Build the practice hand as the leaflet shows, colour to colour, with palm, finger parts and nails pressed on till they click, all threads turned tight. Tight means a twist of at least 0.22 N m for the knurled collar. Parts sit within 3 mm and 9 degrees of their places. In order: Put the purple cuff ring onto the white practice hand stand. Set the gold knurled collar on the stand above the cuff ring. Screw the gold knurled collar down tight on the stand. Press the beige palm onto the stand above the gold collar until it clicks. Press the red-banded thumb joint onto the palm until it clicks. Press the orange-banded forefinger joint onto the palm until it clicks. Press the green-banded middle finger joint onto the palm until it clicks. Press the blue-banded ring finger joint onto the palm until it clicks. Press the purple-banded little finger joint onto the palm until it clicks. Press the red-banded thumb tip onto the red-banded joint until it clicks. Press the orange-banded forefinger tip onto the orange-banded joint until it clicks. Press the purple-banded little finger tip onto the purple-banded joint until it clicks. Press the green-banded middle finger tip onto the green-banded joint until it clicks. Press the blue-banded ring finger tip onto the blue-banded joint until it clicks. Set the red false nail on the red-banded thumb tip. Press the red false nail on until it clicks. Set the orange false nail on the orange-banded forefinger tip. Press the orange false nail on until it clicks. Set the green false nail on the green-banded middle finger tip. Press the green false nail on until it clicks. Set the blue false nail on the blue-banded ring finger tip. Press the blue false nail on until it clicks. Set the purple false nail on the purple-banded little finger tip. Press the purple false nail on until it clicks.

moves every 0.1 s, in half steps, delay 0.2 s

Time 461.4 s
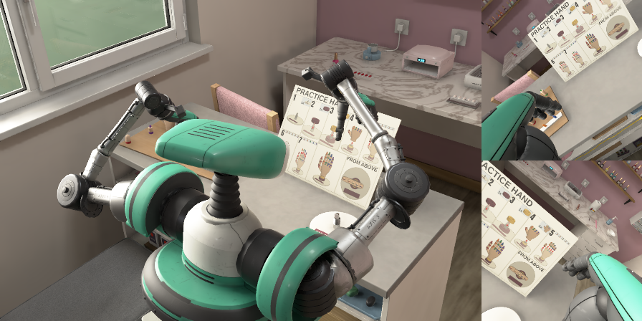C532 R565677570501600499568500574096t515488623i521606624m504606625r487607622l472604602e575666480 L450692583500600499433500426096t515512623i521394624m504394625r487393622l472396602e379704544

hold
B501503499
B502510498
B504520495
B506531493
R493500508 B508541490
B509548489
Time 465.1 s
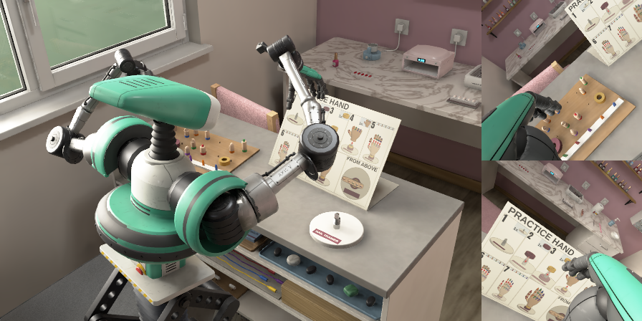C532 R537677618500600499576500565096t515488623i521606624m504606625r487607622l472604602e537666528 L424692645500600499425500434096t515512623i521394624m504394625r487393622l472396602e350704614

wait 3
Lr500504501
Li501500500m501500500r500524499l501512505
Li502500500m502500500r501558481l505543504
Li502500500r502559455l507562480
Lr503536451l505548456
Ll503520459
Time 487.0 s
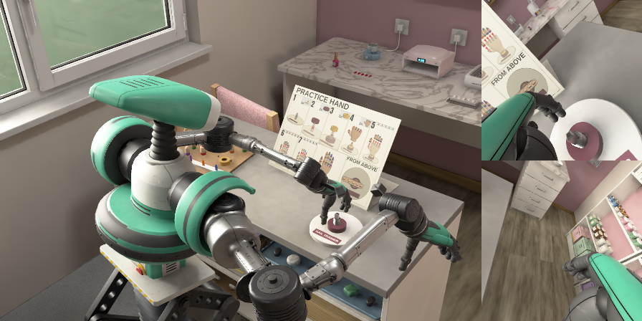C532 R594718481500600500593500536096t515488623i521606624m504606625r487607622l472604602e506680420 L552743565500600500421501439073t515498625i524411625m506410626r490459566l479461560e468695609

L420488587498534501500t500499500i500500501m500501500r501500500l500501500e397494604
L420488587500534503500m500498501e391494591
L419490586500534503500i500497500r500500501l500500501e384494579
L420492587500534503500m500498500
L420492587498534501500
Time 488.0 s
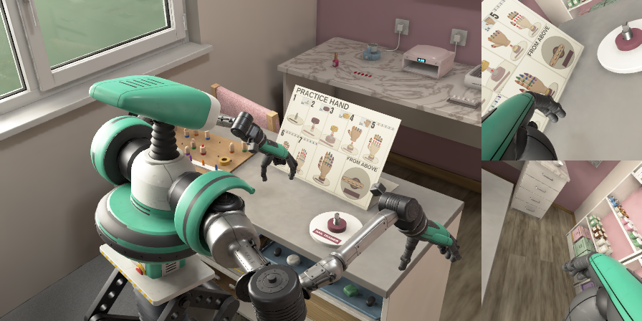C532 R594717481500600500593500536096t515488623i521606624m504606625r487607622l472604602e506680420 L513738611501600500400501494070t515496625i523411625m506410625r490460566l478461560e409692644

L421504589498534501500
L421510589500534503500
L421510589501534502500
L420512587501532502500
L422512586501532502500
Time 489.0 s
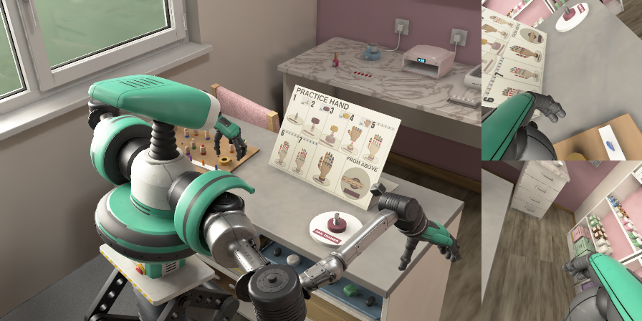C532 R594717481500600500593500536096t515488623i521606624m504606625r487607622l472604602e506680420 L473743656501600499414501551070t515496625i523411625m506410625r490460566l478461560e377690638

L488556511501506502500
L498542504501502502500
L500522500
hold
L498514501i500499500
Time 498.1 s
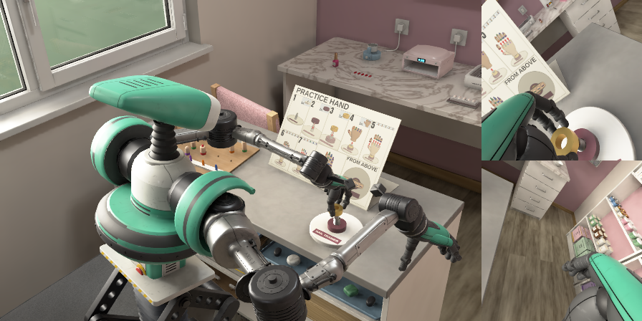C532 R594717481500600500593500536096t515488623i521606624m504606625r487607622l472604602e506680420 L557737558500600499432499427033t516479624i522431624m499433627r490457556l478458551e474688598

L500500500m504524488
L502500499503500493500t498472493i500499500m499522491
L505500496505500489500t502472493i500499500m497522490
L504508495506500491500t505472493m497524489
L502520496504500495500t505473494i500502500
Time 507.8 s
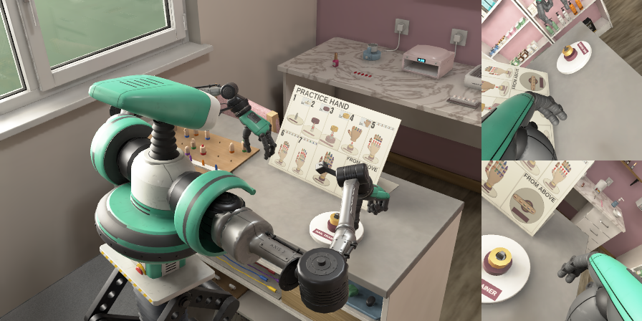C532 R568727538500600499564501577071t515504625i524590626m506590625r490540567l479539560e533685438 L498724628503600502416502554059t514490624i524417625m506416625r490460566l479461559e392685643

R455536592500474500500 L424492587500464500500
R467550571500482500500 L426494585500464500500
R482564540502490499500e516516533 L426494585498464501500
R493562515 L425494584500464503500
R498548501 L425496584501464502500
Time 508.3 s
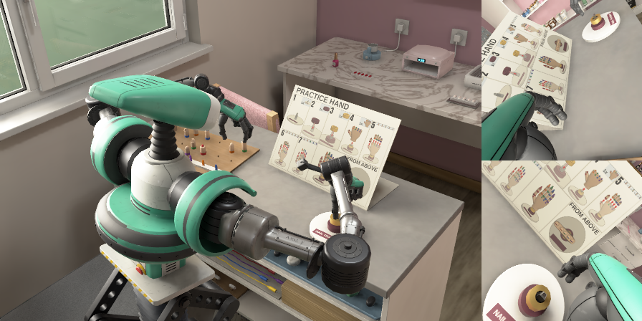C532 R558738560500600499548501588071t515504625i524590626m506590625r490540567l479539560e543691453 L479722650502600502403502524059t514490624i524417625m506416625r490460566l479461559e373685637

R499530498 L425498584501464502500
L424498587500464500500
L424500587500464500500
L423502585498464501500
L425502584498462501500
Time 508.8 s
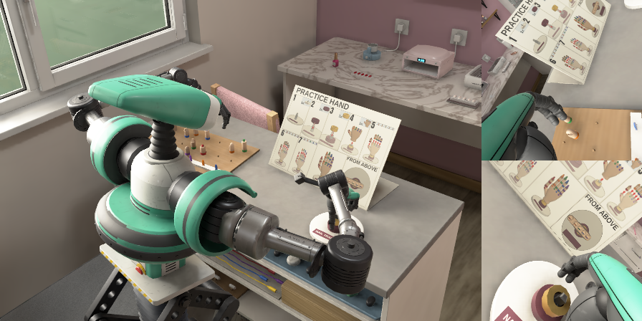C532 R557747561500600500547500588071t515504625i524590626m506590625r490540567l479539560e543692454 L460721673501600501400502491059t514490624i524417625m506416625r490460566l479461559e363684630

L428502584500462500500
L426504585501464502500
L426506585501464502500
L425504584501464502500
L425504584501464502500
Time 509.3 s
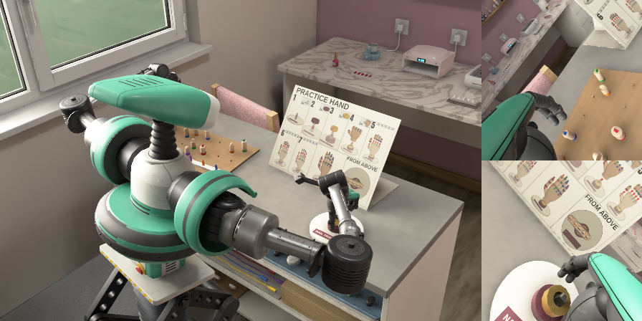C532 R557747560500600500547500588071t515504625i524590626m506590625r490540567l479539560e543692454 L442722696501600500409501459059t514490624i524417625m506416625r490460566l479461559e360684628

L425504584501464502500
L426504585501464502500
L426504585501464502500
L428508581501466502500
L444522563501472502500
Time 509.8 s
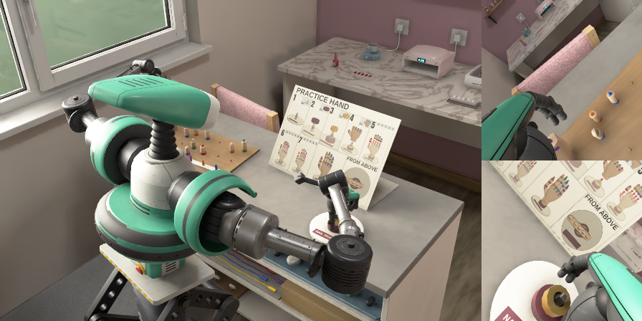C532 R557746560500600500547500588071t515504625i524590626m506590625r490540567l479539560e543692453 L423724718500600500427500432059t514490624i524417625m506416625r490460566l479461559e363684631

L466542539501482502500
L486546518
L496538505
L500520500
L502508499
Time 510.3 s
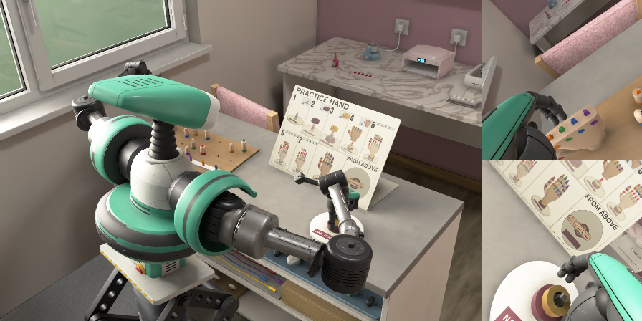C532 R557747561500600500547500588071t515504625i524590626m506590625r490540567l479539560e543692454 L412732730500600499440499420059t514490624i524417625m506416625r490460566l479461559e367686633

hold
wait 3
L500498500
L500496500
hold
hold
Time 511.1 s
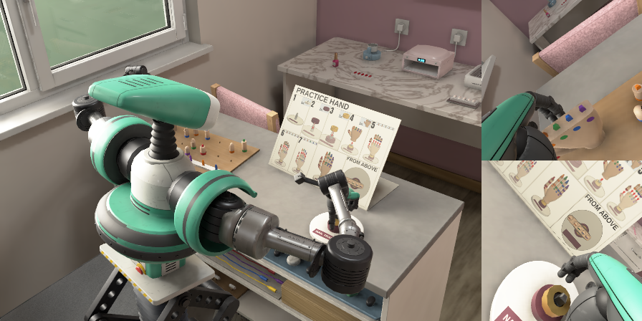C532 R557747561500600500547500588071t515504625i524590626m506590625r490540567l479539560e543692454 L413734730500600500439500420059t514490624i524417625m506416625r490460566l479461559e367686633

hold
R500504503t500503500i500497500m500496500
R501506504t500508500i500491500m500495500
R501504504t500509500i500491500m500495500
Rt500503500i500496500m500495500
R500500500t500503500i500498500m500495500
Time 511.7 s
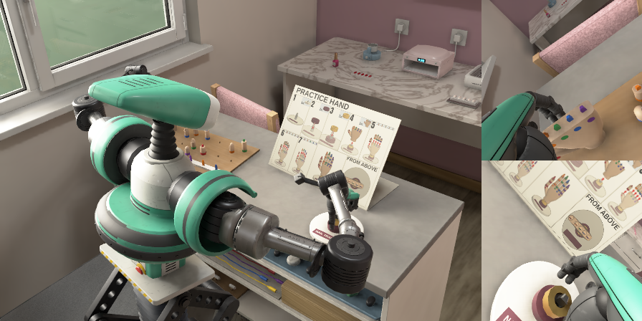C532 R557747561500600500547500588061t515509625i524584626m506586625r490540567l479539560e543693454 L413733730500600500439500420059t514490624i524417625m506416625r490460566l479461559e367686633

Rt500504500i499497500m500497500r500500499l500500499
Rt501521496i499488498m500491498r500500497l500500497
Rt500502500i500497500m500496500r500500499l501500500
Ri500495500m500496500r500500501
Ri500497500m500497501l500500501
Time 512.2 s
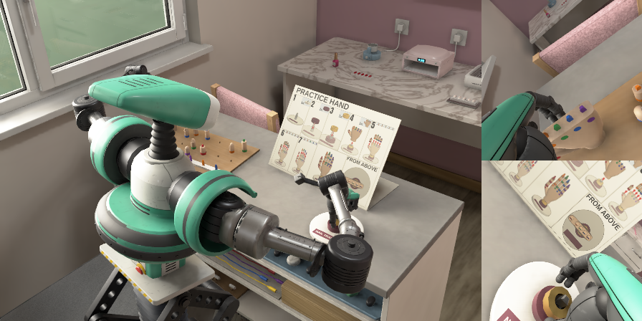C532 R557748561500600500547500588042t515519624i523574625m506577624r490540565l478539558e543693454 L413733730500600500439500420059t514490624i524417625m506416625r490460566l479461559e367686633

Ri500495500m500496501
Ri500496500m500496500
Ri500496501m500495500
Ri500496500m500495500
Ri501500500m500495500
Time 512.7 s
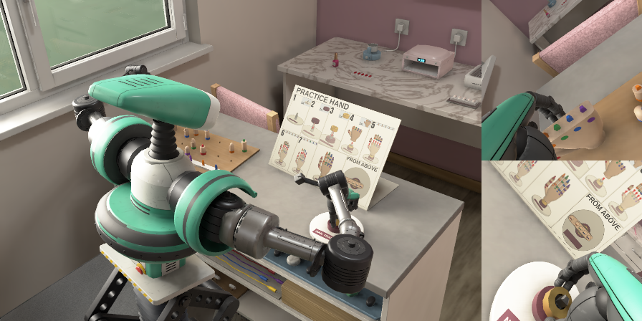C532 R558747561500600500547500588040t515515625i523569625m506572625r490540566l478539559e543693454 L413733730500600500439500420059t514490624i524417625m506416625r490460566l479461559e367686633

Rt500503499i500497499m500499499
Rt500512498i499493498m500496498r500500498l501500499
Rt501517497i499491498m500494497r500500497l501500497
Rt501515498r500500497
R500498500500504500500m500493498r500500497l501500497
R500500500498530501500i499491498r500500497
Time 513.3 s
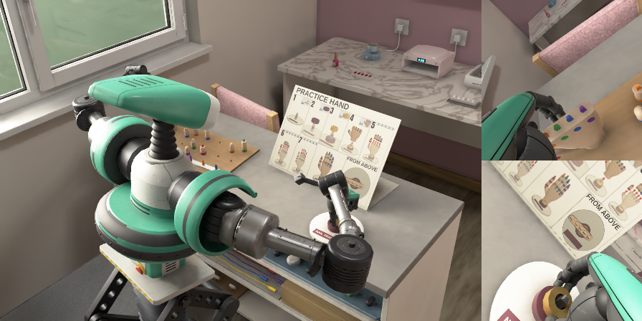C532 R557748561500600500547500588035t515518624i524567625m506568625r490540564l479539557e543693454 L413733730500600500439500420059t514490624i524417625m506416625r490460566l479461559e367686633

R500500500498560501500t501515497r500500497l500500498
R500500500500584500500i498491498m500493498r500500497l500500498
R501500502500600500500t503517497i498490498m500492498l500500498
R501500502500608500500t503519496i498489497m500491497r500501497l500501498
R501500502500608500500t503520496m500490497l500501498
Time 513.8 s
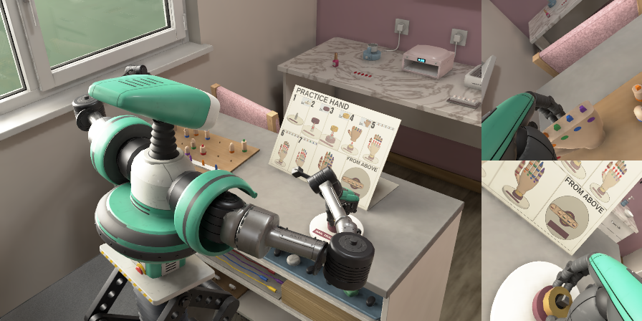C532 R558748561500600500581500558034t514518624i524567625m506568625r490540560l479539554e547696463 L413733730500600500439500420059t514490624i524417625m506416625r490460566l479461559e367686633

R501502502498608501500t504520496e516512604
R498502501500608503500r500501499l500501499e514482605
R500502503498608501500e510460603
R498502504497608502500e506438597
R498502504497608502500t506521496r499501499l500501499e499428587
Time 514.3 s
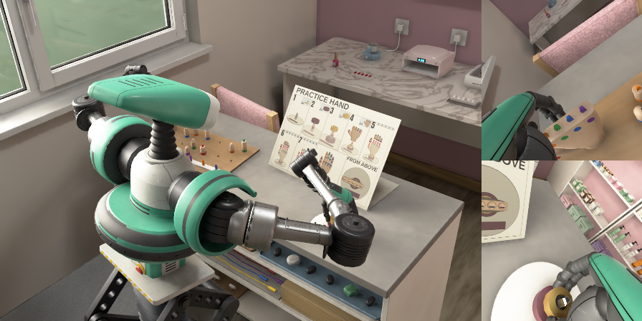C532 R558748561500600501594500466034t513518624i524566625m506568625r490541557l478541551e551696488 L413733730500600500439500420059t514490624i524417625m506416625r490460566l479461559e367686633

R498502504500608503500e492434575
R498502504500608503500e488444563
R499502506500608503500e486452552
R501502504501608502500t506519496i498488496m499489496r500501500
R501502504501608502500e496506515
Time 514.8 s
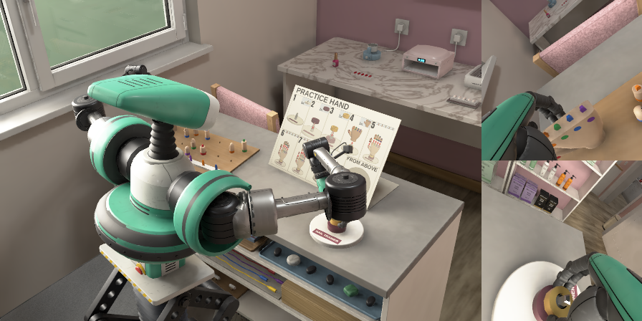C532 R558747560501600499526499403034t514519624i524567625m507569625r490542556l478542551e549680505 L413733730500600500439500420059t514490624i524417625m506416625r490460566l479461559e367686633

R502502503502608503500
R504502505501608502500
R502502503503610500500
R502502503503610500500
R504500502503610500500
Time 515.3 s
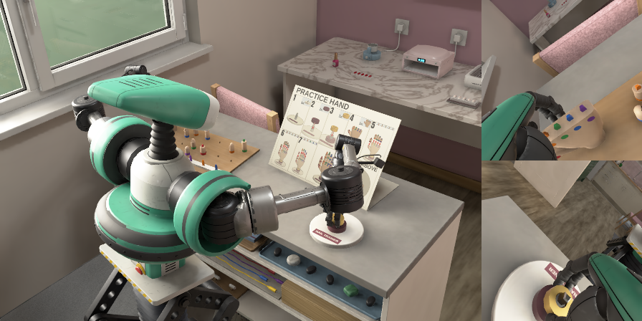C532 R558748560500600499436499423034t516520624i525569625m506569625r490543556l478542551e550684504 L412733730500600500439500420059t514490624i524417625m506416625r490460566l479461559e367686633

R504500502503608500500e509502424
R504500502503608500500t502517496i497485496
R504500502503610500500
R504500502504610502500
R504500502503610500500
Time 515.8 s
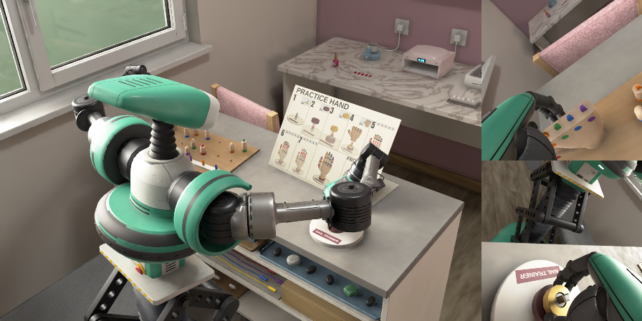C532 R557748560501600499400501508034t517520624i524569625m506569625r490543556l478542551e552685485 L413733730500600500439500420059t514490624i524417625m506416625r490460566l479461559e367686633

R506500501503610500500
R504498499503608500500t500518496i498486497m500491497e477486410
R504498499503604500500
R503498500503598500500
R503498500503576500500
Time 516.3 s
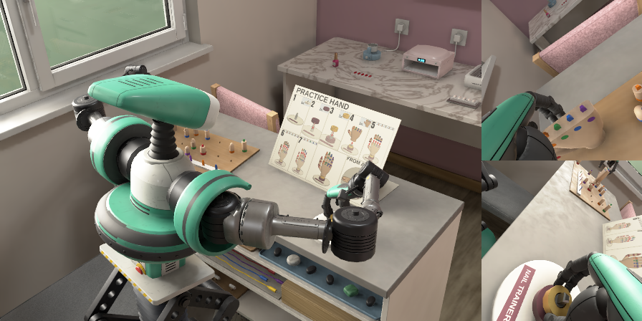C532 R557748561500600499450501587034t517519624i524568626m505568625r490543556l478542551e547683462 L413733730500600500439500420059t514490624i524417625m506416625r490460566l479461559e367686633

R503498500503548500500
R503500500502530499500
R498500504502520499500t500519496e499474498
R498498501500512500500e500448510 Le500502500
R502498499
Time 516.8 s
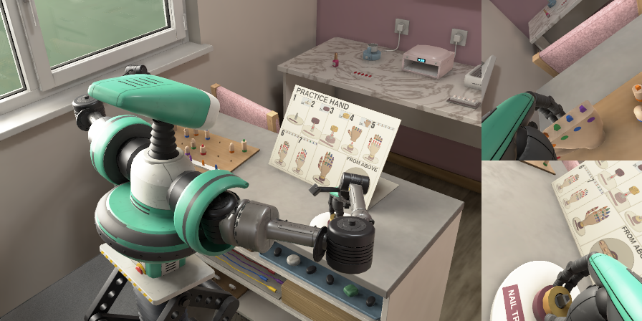C532 R557748561500600500499500600034t516519624i524567626m505568625r490543556l478542551e545680457 L413733730500600500439500420059t514490624i524417625m506416625r490460566l479461559e367686633

hold
hold
hold
hold
Rt501519496i499489497m501492498
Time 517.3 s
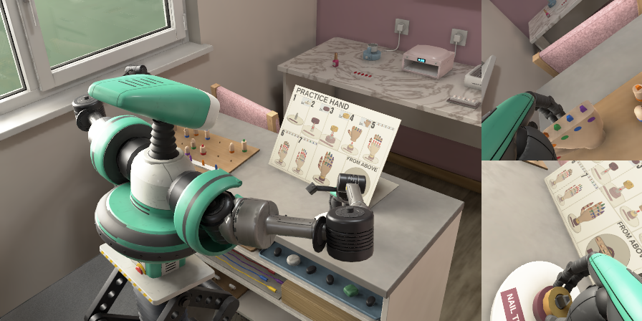C532 R557748561499600500503500600034t515518624i524567626m505568625r490543556l478542551e545676458 L413733730500600500439500420059t514490624i524417625m506416625r490460566l479461559e367686633

Rt500509499i499495499m500496499
Rt500499500i499500500m499500500
Ri499501500m499501500
Rt500499500i500501500m500502500
R502500499t500498500i500502500m500502500
Rt500497500i500503500m500503500
Rt500493500i500513499m500510500r500498503l500499501
Rt500496500m501509500r500498506l501498505
Rt500499500i500507499r500498506l500498504
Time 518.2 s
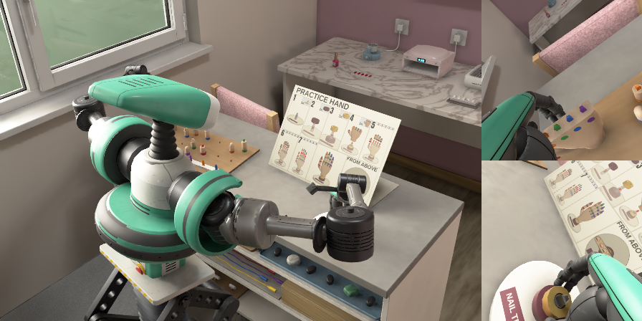C532 R558748561500600500503500600046t515513624i524574626m505574625r490542557l478542551e545676458 L413733730500600500439500420059t514490624i524417625m506416625r490460566l479461559e367686633

Rt500502500r500500503l501498506
R499500498500482500500i500499500r500500502
R499500498499452498500r500500502l501500504
R499498498499424498500t500501500r500500502l500500502e514530529
R499498498500404500500r500500502
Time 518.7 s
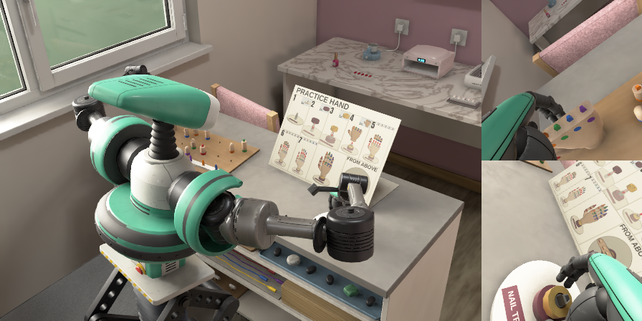C532 R557748561500600499488501599053t515513624i524581625m506580625r490540563l479539558e545676459 L413733730500600500439500420059t514490624i524417625m506416625r490460566l479461559e367686633

R499500498501394502500r500500502
R498498501503390500500
R497498500500390500500
R498500497500392500500
R499500498499392498500e506498597
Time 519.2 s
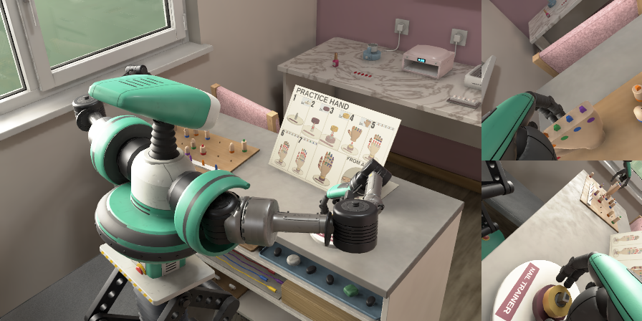C532 R557748560500600500414500550052t515513624i524580625m506580625r490540566l478539559e551682476 L413733730500600500439500420059t514490624i524417625m506416625r490460566l479461559e367686633

R500500497499390498500e500488603
R500500497498390497500
R502500496498392497500
R503498498498392497500
R503498498498390497500e486480557
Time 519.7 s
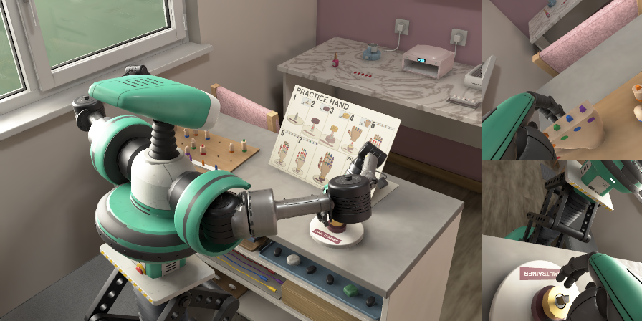C532 R557748560499600501410500457052t515513624i524580625m506580625r490540566l478539559e551681498 L413734730500600500439500420059t514490624i524417625m506416625r490460566l479461559e367686633

R504498499499390496500e486464545
R504498499499392496500
R504498499499392496500e492468516
R503498500499390496500
R503498500499390496500
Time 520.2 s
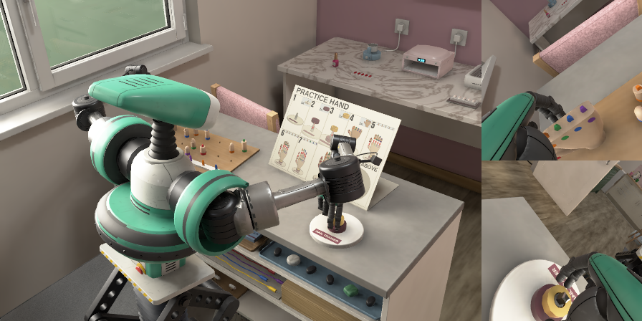C532 R557748560499600501484501401052t515513624i524580625m506580625r490540566l478539559e548675508 L413734730500600500439500420059t514490624i524417625m506416625r490460566l479461559e367686633

R503498500500392497500
R503498500500392497500e501466464
R501496502500392497500e505472452
R500496503499392498500
R498498501499392498500
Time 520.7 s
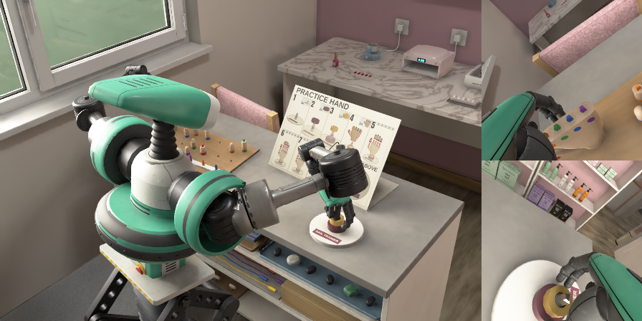C532 R558747560500600500573500432052t515513624i524580625m506580625r490540566l478539559e549667500 L413734730500600500439500420059t514490624i524417625m506416625r490460566l479461559e367686633

R500498500502400499500
R498498501502414499500
R500498500502442499500e501514440
R500500500500474500500
R500500500500494500500
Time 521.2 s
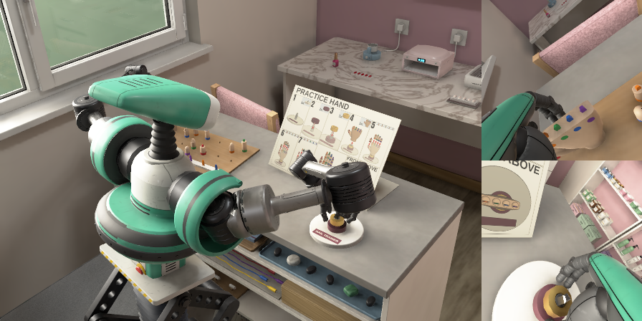C532 R558747561500600500600500506052t515513624i524580625m506580625r490540566l478539559e549667482 L413733730500600500439500420059t514490624i524417625m506416625r490460566l479461559e367686633

hold
Ri500499500m500499500
Rt500505500i500495500m500495500
hold
Rt500505500i500495500m500495500
Rt500504500i500495500m500495500
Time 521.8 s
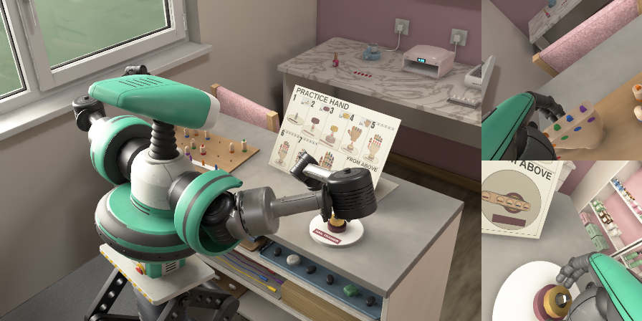C532 R558747561500600500600500509047t515515624i524578625m506577625r490540566l478539559e549667481 L413733730500600500439500420059t514490624i524417625m506416625r490460566l479461559e367686633

Rt500504500m500495500
Rt500504500i500496500m500495500
Rt500499500i500496500m500500499
Ri500496500m500500499
Rt500505499i500499500m500497499
Rt500513498i499496499m500493499r500500498l501501498
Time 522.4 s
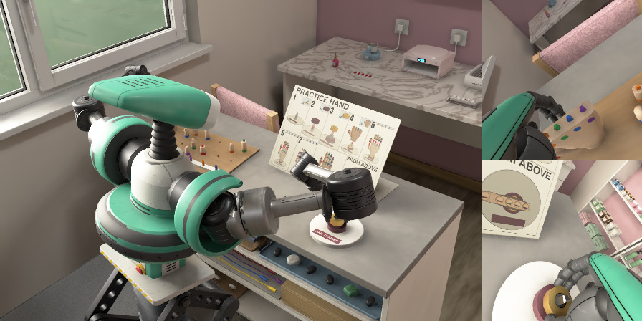C532 R558747561500600500600500508036t515520624i524570625m506572625r490540566l478539559e549667481 L413733730500600500439500420059t514490624i524417625m506416625r490460566l479461559e367686633

Rt501516497i499494498m500491498r500500497
Rr500500497l501501497
R502500499500520500500i499493499r500500497
R502500499501548502500r500500497l500500498
R502500499501578502500i499494499r500500497l500500498
R502502499498598501500
R500502500498606501500t501516497m500492498r500501497l500501498
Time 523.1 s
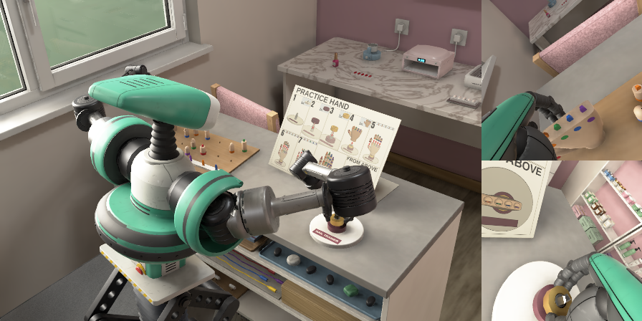C532 R558747561500600501599500486034t516521624i524569625m506571625r490540561l479540555e550668488 L413733730500600500439500420059t514490624i524417625m506416625r490460566l479461559e367686633

R499502498498608501500t501518496i499493498m500491497l500501498e495518568
R499502498498608501500t501520495i499492498m500489497r500501497l500501498e490508561
R499502498500610503500t501521495i499491498l500501498e488504555
R499502498500610503500r500501499
R499500498501610502500m499489496r500501499
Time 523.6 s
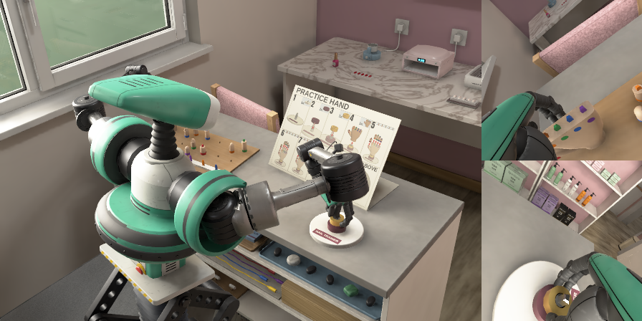C532 R558747560500600500546500411034t515521624i524569625m507571625r490541557l478541552e548671506 L413734730500600500439500420059t514490624i524417625m506416625r490460566l479461559e367686633

R499502498500608500500
R499502498501608502500
R498500501501608502500e507518483
R498500501501610502500
R498500501501610502500
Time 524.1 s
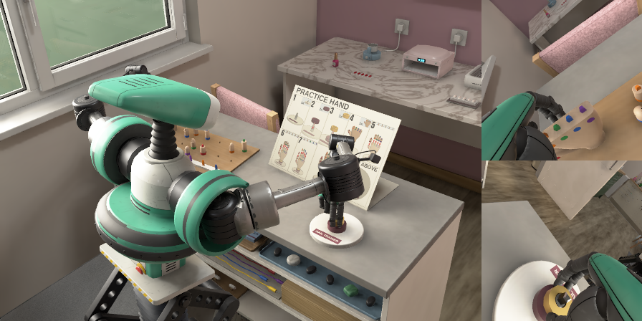C532 R558747560500600500451500413034t515521624i524569625m506571625r490542556l478542551e549677507 L413734730500600500439500420059t514490624i524417625m506416625r490460566l479461559e367686633

R500500500501610502500
R500500500500608500500
R498500501500608500500 L500500500
R501498502501610502500
R501498502503610500500
